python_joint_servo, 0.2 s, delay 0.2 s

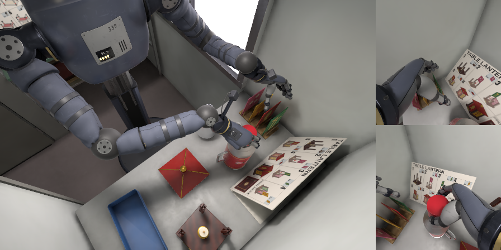R joints 58 -7 -81 71 26 -49 90, 526 271 300, -8 56 -82, 99 15 0, 58, tips 15 11 124, 24 83 125, 6 85 125, -9 40 59, -21 39 54. L joints 1 32 6 120 -3 -89 96, 500 440 331, 54 -7 -84, -13 -99 0, 94, tips 15 8 124, 21 -101 125, 4 -102 125, -12 -102 122, -28 -101 104. Torso joints 930. Base. Camera 690 -98 1064, -38 24 -89, 58 82 -2
right.servo_j([1.009, -0.129, -1.420, 1.233, 0.454, -0.863, 1.572])
right.gripper.move(0.058)
right.move_thumb(0.015, 0.011, 0.124)
right.move_index(0.024, 0.083, 0.125)
right.move_middle(0.006, 0.085, 0.125)
right.move_ring(-0.009, 0.040, 0.059)
right.move_little(-0.021, 0.039, 0.054)
left.servo_j([0.011, 0.554, 0.101, 2.096, -0.054, -1.557, 1.674])
left.gripper.move(0.094)
left.move_thumb(0.015, 0.008, 0.124)
left.move_index(0.021, -0.101, 0.125)
left.move_middle(0.004, -0.102, 0.125)
left.move_ring(-0.012, -0.102, 0.122)
left.move_little(-0.028, -0.101, 0.104)
torso.move(0.930)
base.move(0.000, 0.000, 0.000)

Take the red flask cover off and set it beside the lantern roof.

right.servo_j([1.132, -0.087, -1.455, 1.370, 0.495, -0.993, 1.723])
right.gripper.move(0.043)
right.move_thumb(0.016, 0.033, 0.121)
right.move_index(0.023, 0.071, 0.124)
right.move_middle(0.006, 0.075, 0.123)
right.move_ring(-0.010, 0.041, 0.057)
right.move_little(-0.021, 0.041, 0.052)
left.servo_j([0.011, 0.553, 0.098, 2.099, -0.056, -1.560, 1.674])
left.gripper.move(0.082)
left.move_thumb(0.015, 0.003, 0.124)
left.move_index(0.021, -0.097, 0.125)
left.move_middle(0.004, -0.097, 0.125)
left.move_ring(-0.012, -0.097, 0.122)
left.move_little(-0.027, -0.099, 0.105)
base.move(0.000, 0.000, -0.001)
